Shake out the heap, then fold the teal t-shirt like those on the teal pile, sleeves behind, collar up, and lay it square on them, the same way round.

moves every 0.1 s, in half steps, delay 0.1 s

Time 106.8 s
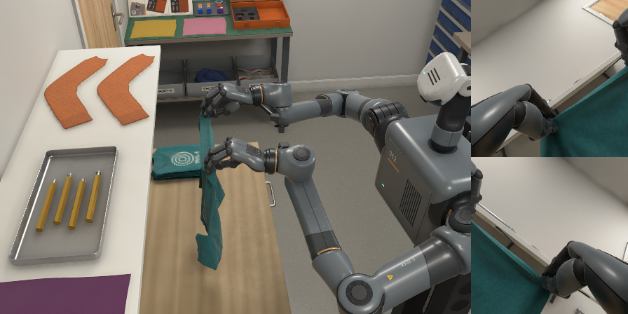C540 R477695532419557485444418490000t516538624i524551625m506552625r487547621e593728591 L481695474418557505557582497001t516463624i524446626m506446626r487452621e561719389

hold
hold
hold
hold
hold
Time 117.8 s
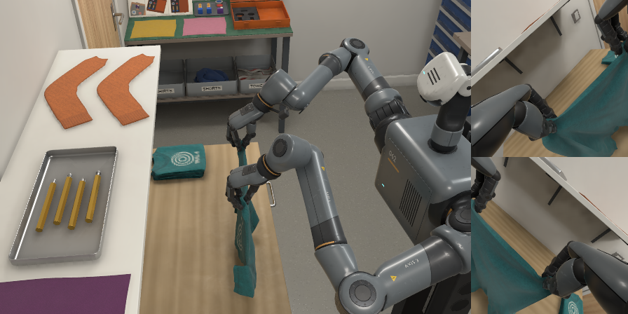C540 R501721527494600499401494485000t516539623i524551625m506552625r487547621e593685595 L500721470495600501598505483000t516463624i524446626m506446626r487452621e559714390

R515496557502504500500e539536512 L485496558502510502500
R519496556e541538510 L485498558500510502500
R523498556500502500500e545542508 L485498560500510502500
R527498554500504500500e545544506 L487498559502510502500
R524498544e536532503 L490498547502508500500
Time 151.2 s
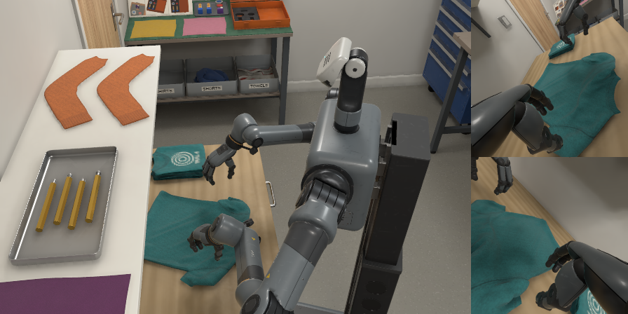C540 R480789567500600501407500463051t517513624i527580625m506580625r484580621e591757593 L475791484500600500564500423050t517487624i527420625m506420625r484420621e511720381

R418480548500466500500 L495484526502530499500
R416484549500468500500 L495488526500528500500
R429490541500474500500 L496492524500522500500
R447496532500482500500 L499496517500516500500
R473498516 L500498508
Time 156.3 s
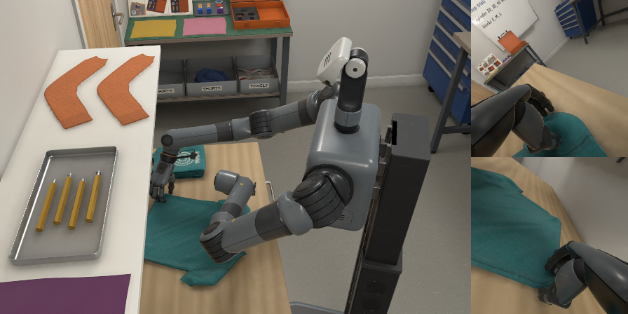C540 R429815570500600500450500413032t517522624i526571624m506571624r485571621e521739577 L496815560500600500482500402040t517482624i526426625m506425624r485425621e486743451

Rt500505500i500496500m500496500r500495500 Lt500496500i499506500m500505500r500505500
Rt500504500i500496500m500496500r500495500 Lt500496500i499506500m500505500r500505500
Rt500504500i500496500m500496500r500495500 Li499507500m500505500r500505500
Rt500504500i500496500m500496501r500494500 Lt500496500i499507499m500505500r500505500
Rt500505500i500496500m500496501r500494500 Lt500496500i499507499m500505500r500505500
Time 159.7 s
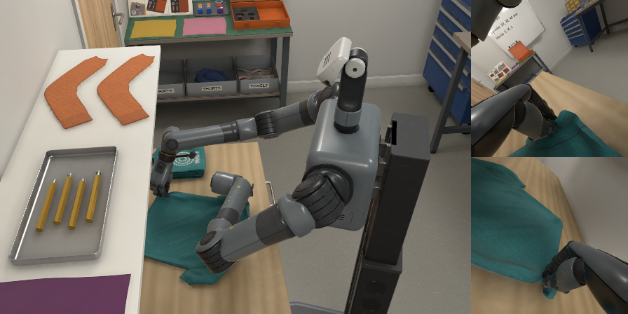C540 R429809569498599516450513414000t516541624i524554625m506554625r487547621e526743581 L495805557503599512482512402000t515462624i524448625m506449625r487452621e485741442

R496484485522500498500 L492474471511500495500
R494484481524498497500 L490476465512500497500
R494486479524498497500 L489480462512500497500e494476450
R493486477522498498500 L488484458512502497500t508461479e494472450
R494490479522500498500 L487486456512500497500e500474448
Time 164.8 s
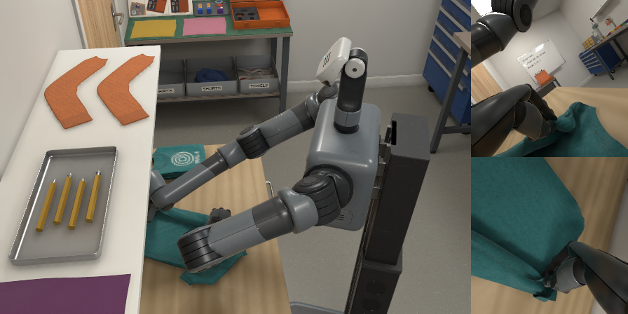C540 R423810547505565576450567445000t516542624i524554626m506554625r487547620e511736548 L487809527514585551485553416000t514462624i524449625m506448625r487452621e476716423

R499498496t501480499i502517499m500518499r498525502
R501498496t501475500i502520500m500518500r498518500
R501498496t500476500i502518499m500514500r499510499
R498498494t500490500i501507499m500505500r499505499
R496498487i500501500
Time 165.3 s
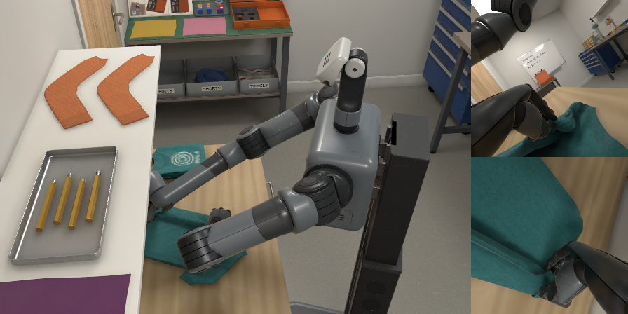C540 R422809546505565576450567445035t517521624i526573625m506572624r485570621e511735547 L487809527514585551485553416000t514462624i524449625m506448625r487452621e476716423

R493498477498498501500t500501500e496484485
R492496471496498501500e492482486
R493494475496500501500t500501500i500499500e495484483
R497494476496500501500e497492490
R499494475493500504500e502502522
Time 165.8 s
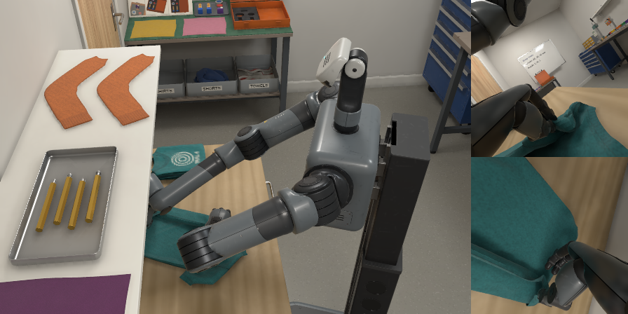C540 R421808540504567575451566444038t517519623i526574625m506574624r485574621e509732542 L487809527514585551485553416000t514462624i524449625m506448625r487452621e476716423

R500490479488500510500e505514555
R502484485487500512500
R502480487485498513500
R504476486484498511500
R504472486484500511500
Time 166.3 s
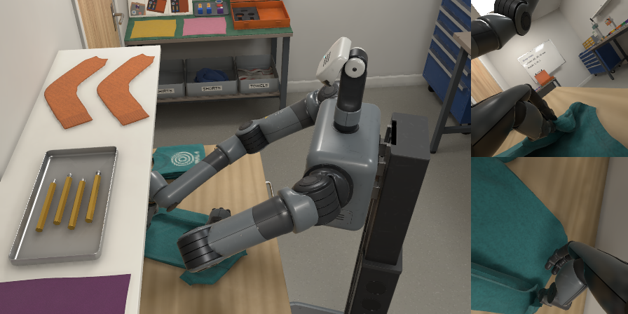C540 R421805534497574567446555437038t517520623i526574625m506574624r485574621e511735555 L487809527514585551485553416000t514462624i524449625m506448625r487452621e476716423

R502470487487500512500
R504470491486500510500e518516534
R502472493488500508500e515514525
R501480498491500507500
R501488498
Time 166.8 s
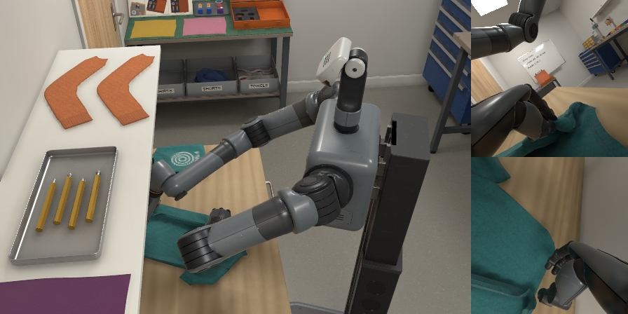C540 R421797531489582557441541430038t517520623i526574625m506574624r485574621e515738566 L487809527514585551485553416000t514462624i524449625m506448625r487452621e476716423

L500500500
hold
hold
R500500500 Lt508466482i498520490m500509494r500497500
L499500498t505487494i500502498m500495498r499489501
L499500496t503514500i502480501m500479500r498473501
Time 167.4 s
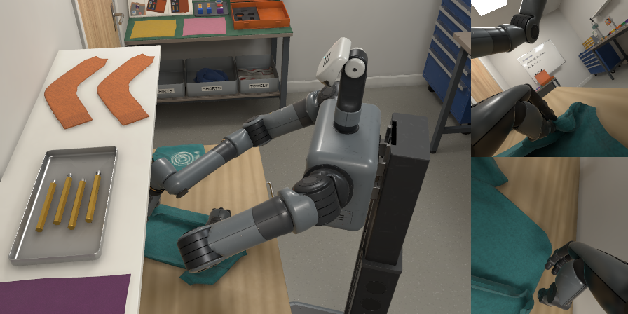C540 R421796531488582555441539430038t517520623i526574625m506574624r485574621e516739567 L487809527514585551485553416000t514462624i524449625m506448625r487452621e476716423

L499500496t503525500i502476500m500475500r498473500
L501500496t503529501i502477499m500478500r498480499
L499500496t501517500i501485498m500489499
L499500496t500505500i501494499m500497500
L499498496i500498500
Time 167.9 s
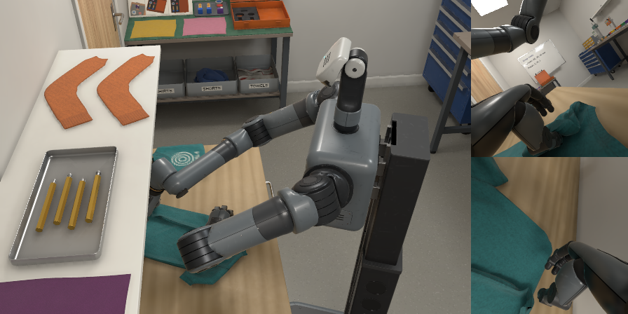C540 R421796531488582555441539430038t517520623i526574625m506574624r485574621e516739567 L487809526514585551485553416047t518486623i526424624m506421624r485423621e476716423

hold
L499500498
L499500496t500499500
hold
hold
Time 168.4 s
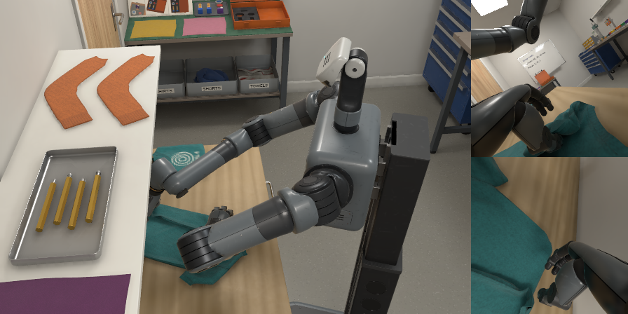C540 R421796531488582555441539430038t517520623i526574625m506574624r485574621e516739567 L486809525514585551485553416048t517486624i526422624m506421625r485422621e476715422

L502500499
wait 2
R508490506494498500500 L499490496498500501500
R516480514487496498500 L497482488494500502500
R527472528478496496500 L495472483490500503500
R537468535471496494500 L491464477487500504500
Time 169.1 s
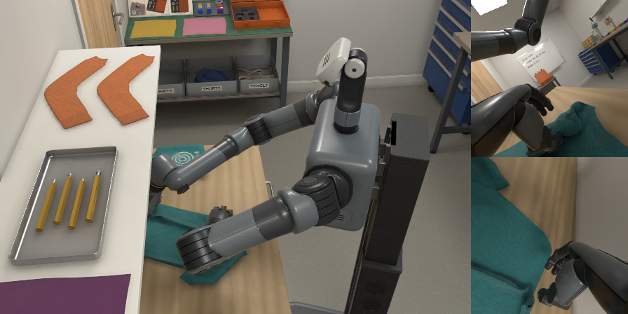C540 R423794532488585551442536427038t517520623i526574625m506574624r485574621e518739571 L486807523514586549485551415047t517485624i526422624m506421625r485422621e476713421

R545466541472498496500 L487460470484496502500
R548468544476500496500 L484460467482492503500
R555470553478506496500 L481458462480490502500
R563472559478510496500 L481456456479488500500
R568474562480510495500 L476456453478486502500
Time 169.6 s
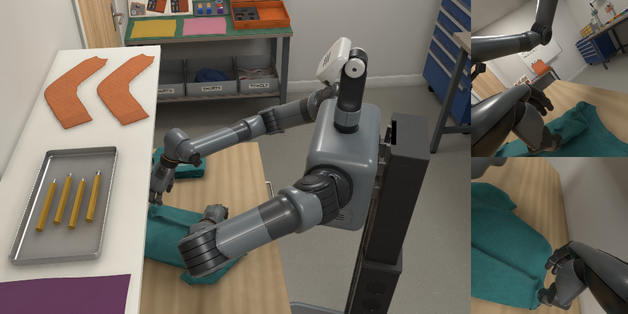C540 R435785543490595529443519420038t517520623i526574625m506574624r485574621e531742588 L482797514509593536489537408047t517485624i526422624m506421625r485422621e479702409

R570476563480510497500 L472460452478486502500e546498435
R568480555480512497500 L467466451478486502500e532480458
R565488546480512495500 L462472455480486502500
R561496532484508496500 L457482458484486501500
R557498519491506496500 L454488461488490501500
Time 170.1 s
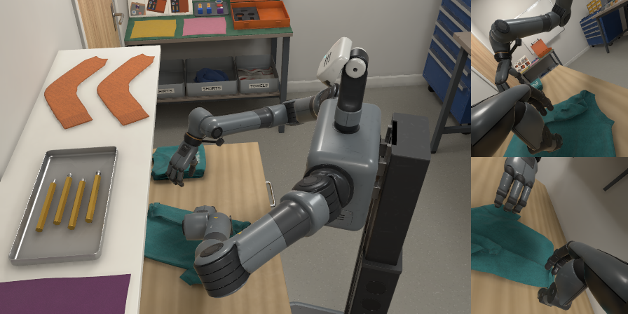C540 R454780557494599512436505424038t517520623i526574625m506574624r485574621e553744602 L473787500504598517502517401047t517485624i526422624m506421625r485422621e489698395

R555500511495506495500 L447492461490492501500
R554500507495506495500 L441494461492490500500
R554502505495504497500 L435496460492490502500
R551502504495504497500 L430496460492492502500
R549504498495504497500 L424496461492492502500
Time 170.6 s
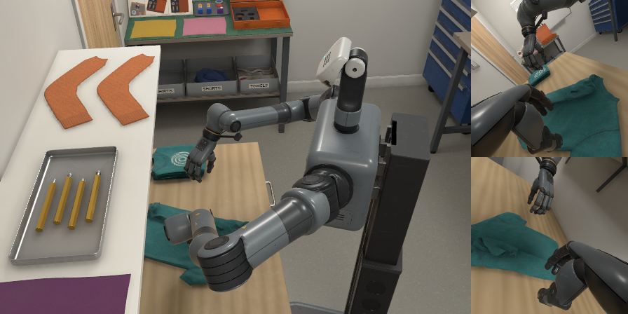C540 R469780561497600505432502427038t517520623i526574625m506574624r485574621e569743607 L458784489502600508511508401047t517485624i526422624m506421625r485422621e491691394

R548506493497504497500 L419496463492492502500
R546506487497504497500 L414498462492492500500
R543508482495504497500 L413498465492492500500
R534508480495504497500 L428498473494492502500
R525506485 L446500480
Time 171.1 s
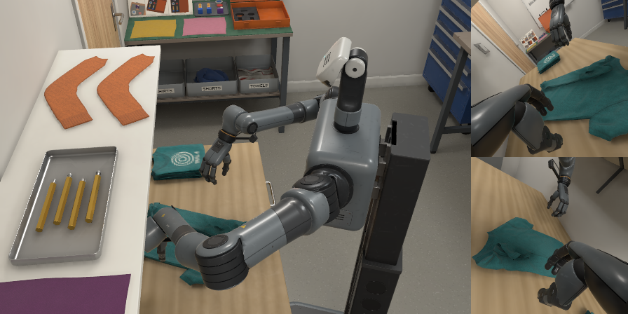C540 R482781558499600501429500430038t517520623i526574625m506574624r485574621e581743608 L436783478501600502519502402047t517485624i526422624m506421625r485422621e489692396

R514504492 L472500489499498502500
hold
hold
L500500500498500501500
hold
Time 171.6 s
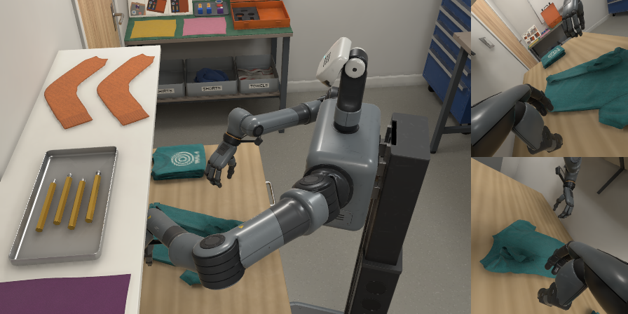C540 R485782556500600500428500430038t517520623i526574625m506574624r485574621e584743608 L429783476500600501521501402047t517485624i526422624m506421625r485422621e488694397

hold
R498506484499494498500t500502500i500498500m500498500r500499500
R497512468499488498500t500505500i500496500m500499500
R496520451500484500500t500501500i500499500m500499500
R496530443500478500500t500505499i500496499m500498500
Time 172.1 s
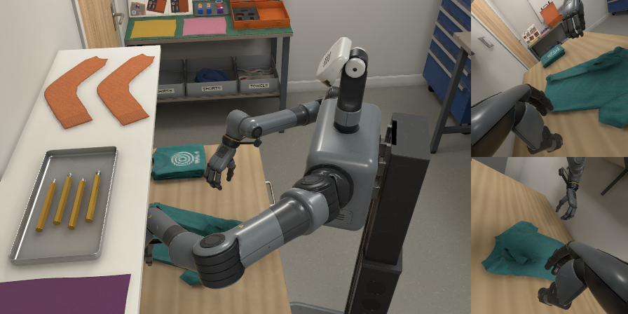C540 R485783553500600500432500427035t517521623i526572625m506573624r485573621e581744607 L429783476500600500521500402047t517485624i526422624m506421625r485422621e487694397

R494536443500476500500t500499500i500501500m500499500
R495538447498476501500
R496540455499476502500m500501500
R497544461501476502500
R499546467500478500500
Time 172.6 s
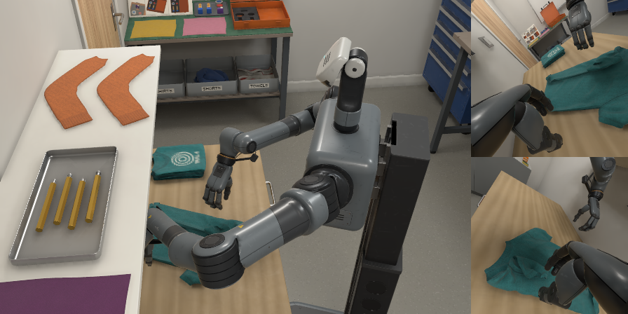C540 R484793538500600500449500414033t517522623i526572625m506572624r485573621e572749603 L429783476500600500521500402047t517485624i526422624m506421625r485422621e488694397

R499548473500482500500
R500554479500488500500
R501558483500492500500
R501550489498494501500
R501536496
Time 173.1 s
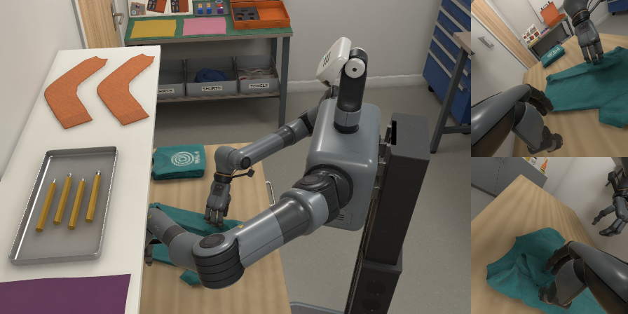C540 R483808531500600500463500407034t517522623i526572625m506572624r485573621e567753598 L429783476500600500521500402047t517485624i526422624m506421625r485422621e488694397

R501518498500498500500
hold
R500500500
hold
Rt500502500i500497500m500498500r500497500
Rt500504500i499495500m500496500r500495500
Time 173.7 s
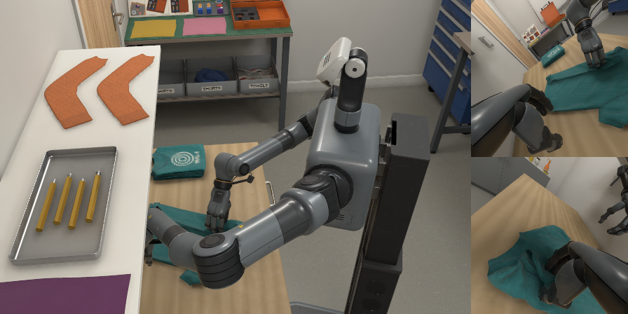C540 R483813530500600500465500406034t517522623i526572625m506572624r485573621e567754597 L429783476500600500521500402047t517485624i526422624m506421625r485422621e487694397

Ri499494500m500496500r500495500
Rt500504500i499494500m500496500r500495500
Rt500503500i499494500m500496500r500495500
Rt500503500i499494499m500496500r500495500
Rt500503500i499494499m500496500r500495500
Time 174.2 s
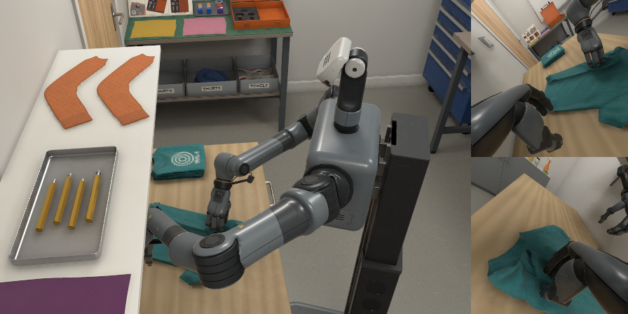C540 R483813530500600500465500406021t517527623i525563625m506566624r486565621e567754597 L429783476500600500521500402047t517485624i526422624m506421625r485422621e487694397

Rt500503500i499495500m500496500r500495500
Rt500503500m500496500r500495500
Rt500504500i500496500m500495500r500494500
Rt500504500i499495500m500495500r501494500
Rt500504500i499495500m500495500r501494500
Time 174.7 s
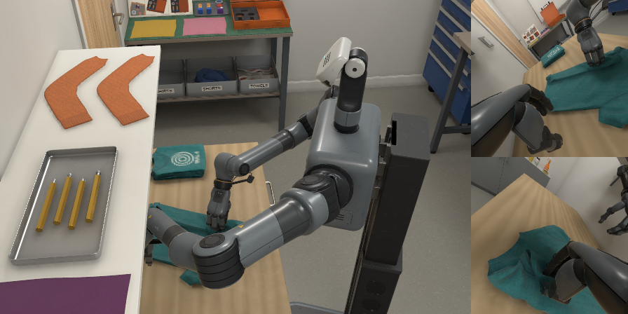C540 R483813530500600500465500406010t517532623i524557625m506560624r487557621e567754597 L429783476500600500521500402047t517485624i526422624m506421625r485422621e487694397

Rt500504500i500495500m500495500r501494500
Rt500504500i499494499m500495500r501494500
Rt500504500i499494499m500495500r500495499
Rt500505500m500495500
Rt500506500m500495500
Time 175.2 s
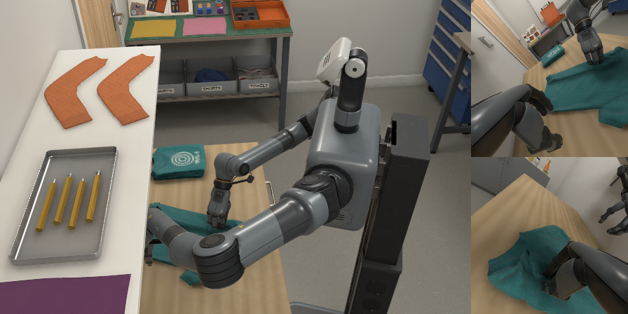C540 R483812530500600500465500406001t517535624i524551625m506553625r487549621e567754597 L429783476500600500521500402047t517485624i526422624m506421625r485422621e487694397

Rt500508500m500495500r500499500
Rt501511497i499493498m500498499
Rt503526489i499484493m500493496
Rt506539480i498476488m500488493
Rt506542477i498475487m500487493
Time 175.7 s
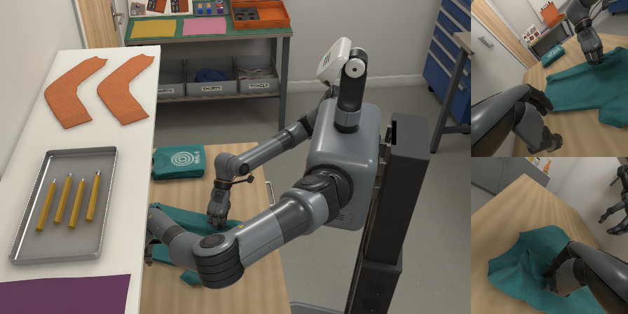C540 R483812530500600500465500406000t516536625i524550625m506549625r487548621e567754597 L429783476500600500521500402047t517485624i526422624m506421625r485422621e487694397

Rt507542478
hold
hold
R499490496506500498500m500488493
R497478490512500497500
R493468483519500494500
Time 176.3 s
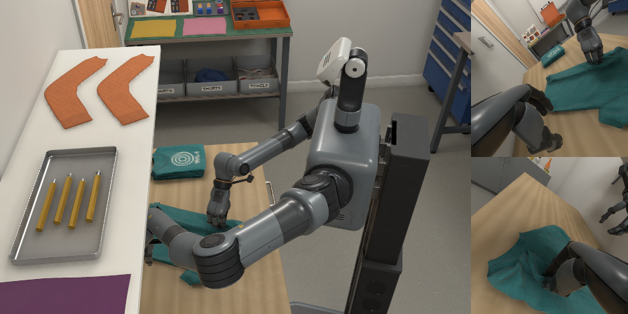C540 R483811530501600503465503406000t516538624i524551625m506549625r487548621e566754597 L429783476500600500521500402047t517485624i526422624m506421625r485422621e487694397

R493466475525500493500
R491474469527500492500
R491482467529500492500
R490488465531500491500
R489492462531500491500
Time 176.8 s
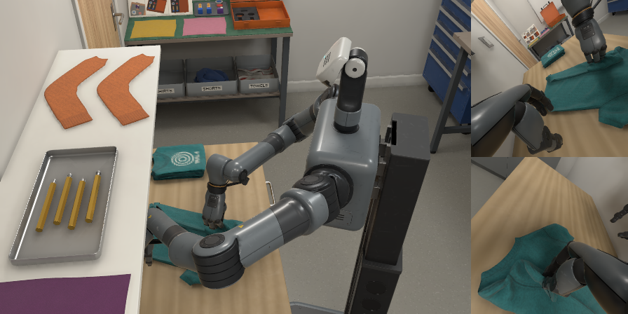C540 R481804523508596527466528410000t516538624i524551625m506549625r487548621e553754592 L429783476500600500521500402047t517485624i526422624m506421625r485422621e487694397

R491498461529500492500
R491502463529500492500
R492512465531500491500
R492520465529500494500
R494520473524500495500
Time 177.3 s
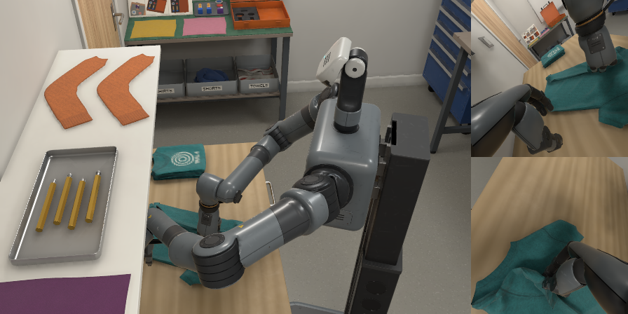C540 R479805514516583554469556423000t516539624i524551625m506549625r487548621e535753578 L429783476500600500521500402047t517485624i526422624m506421625r485422621e487694397

R497516482515498496500
R500510492508500498500
hold
hold
hold
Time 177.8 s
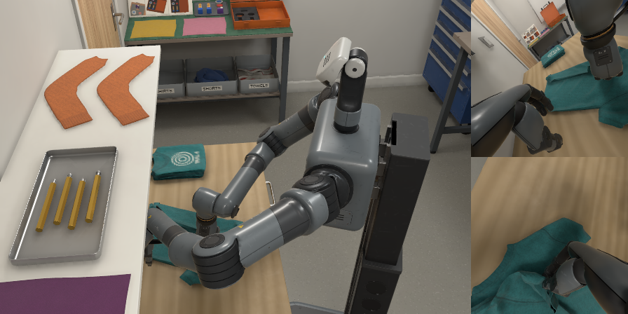C540 R479808511518577562471564429000t516539624i524551625m506549625r487548621e529752569 L429783476500600500521500402047t517485624i526422624m506421625r485422621e488694397

hold
hold
hold
R498504492502498499500
R496508487504498499500
R496508485504500499500
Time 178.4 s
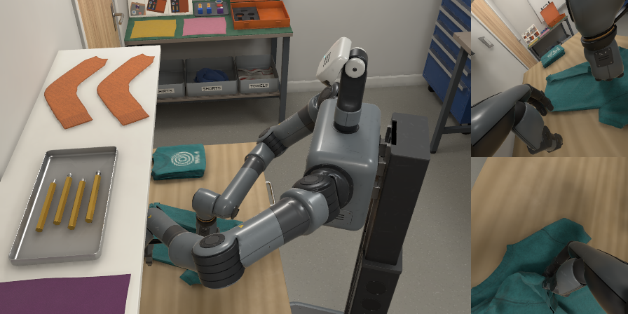C540 R478809510518576563472565430000t516539624i524551625m506549625r487548621e528752568 L429783476500600500521500402047t517485624i526422624m506421625r485422621e487694397

R496508485504500499500
hold
hold
hold
hold
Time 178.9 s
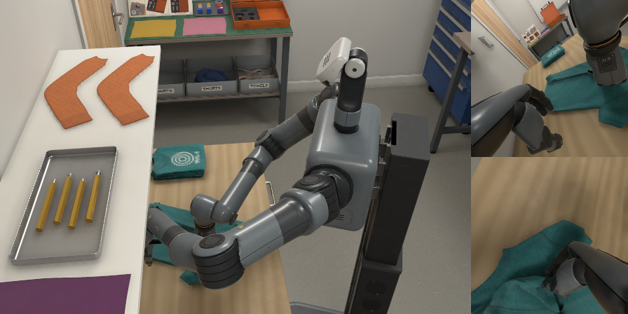C540 R478810508518574564472566431000t516539624i524551625m506549625r487548621e527752565 L429783476500600500521500402047t517485624i526422624m506421625r485422621e487694397

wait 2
R499500498t506536481i498478489m500490494r500502501
R499500496t503516492i500498498m500504498r499512502
Rt501489499i502516500m500523501r498523502
R499500498t501477500i502524500m500525500r498524501
R499498498t501473501i502522499m500522500r499515499
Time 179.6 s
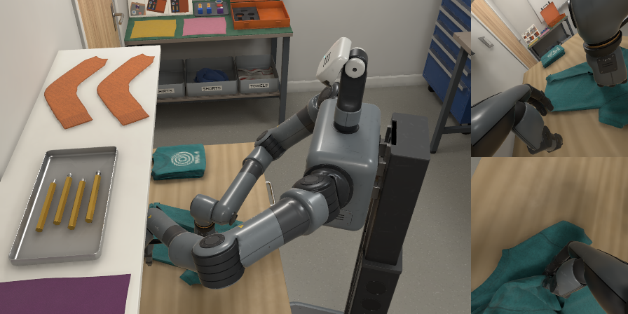C540 R477810507518575564472566431000t516540622i524555625m506555624r486558623e527752565 L429783476500600500521500402047t517485624i526422624m506421625r485422621e487694397

R501498496t501482500i502516499m500511499r499508498
R499498488498502501500t500494500i501506500r499505498
R494498481496502501500i500501500
R493498477494500502500r500503500
R493498477494500502500t500501500
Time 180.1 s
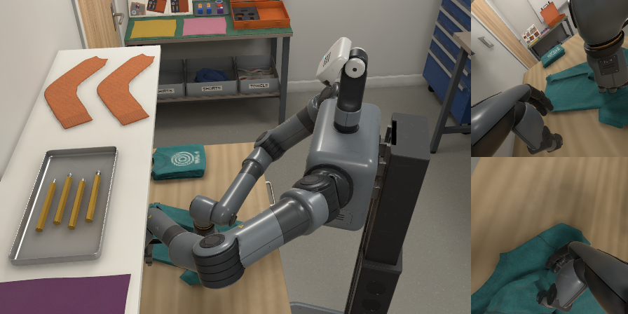C540 R477809505518575563471565430045t517516623i526578625m506577624r485576621e526752563 L429783476500600500521500402047t517485624i526422624m506421625r485422621e487694397

R494498479494500502500
R494498481495500504500
R496498487
R499498496498500501500
R500500500
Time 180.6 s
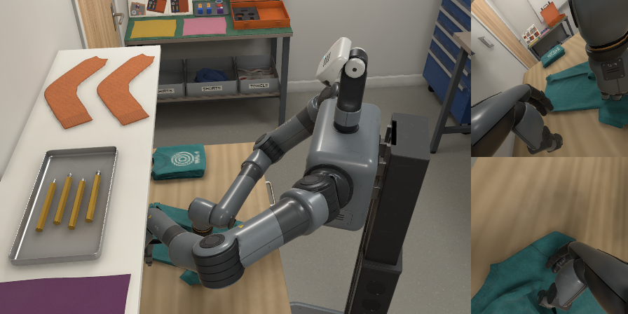C540 R475809499517579560470562427044t517516623i526577625m506577624r485577621e526752560 L429783476500600500521500402047t517485624i526422624m506421625r485422621e487694397

hold
R502498499 L499500502t500497500i500502500m500503500r500503500
R500488494494500502500 L493502510500502500500t500495500i500504500m500505500r500505500
R499476488488500503500 L483506521500504500500i500504500m500505500e480508524
R497468482481500506500 L473512535500508500500t499500500i500500501m500501500e473516537
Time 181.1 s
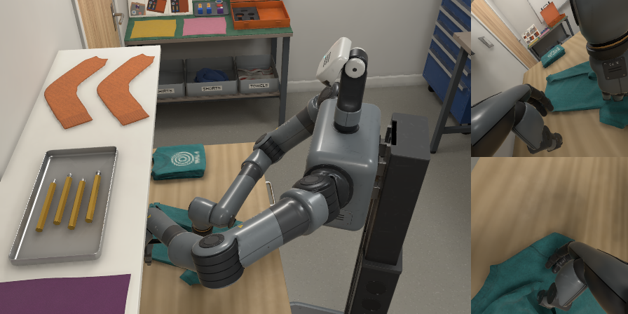C540 R475808498516580558470560426044t517516623i526577625m506577624r485577621e526752560 L428784477500600500521500402043t517483624i526423624m506424625r485424621e487694398

R495462476475500507500 L467516545500510500500t500491498i500505499m500503499e467526545
R496464472473500508500 L468522549500512500500t500499500i500502500m500501500e469532551
R496470470471500508500 L470524546500512500500t501493499i500505499m500503499
R497482468471500508500 L475524543500512500500t501486497i499509499m500505499
R495490468473500508500 L479526542501510502500t500502500i500500501m500500501
